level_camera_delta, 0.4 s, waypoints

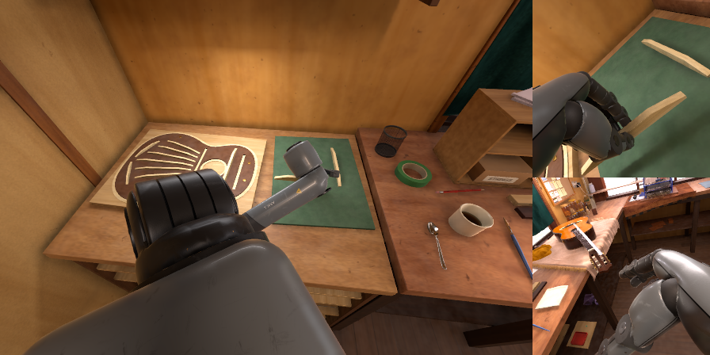R 521 233 -287, 14 65 75, 98 3 -21, 96, tips 17 -13 122, 29 106 123, 6 107 125, -18 107 121. L 119 543 487, -1 100 5, -19 5 -98, 5, tips 17 -36 123, 24 -58 125, 6 -57 125, -13 -40 60. Base. Head 62 48. Camera 1477, 0 75 67, 100 0 0

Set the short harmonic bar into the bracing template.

R499499500500500500500 L442490537500548501495t502486495i499507498m500506497r500498496 B500500500
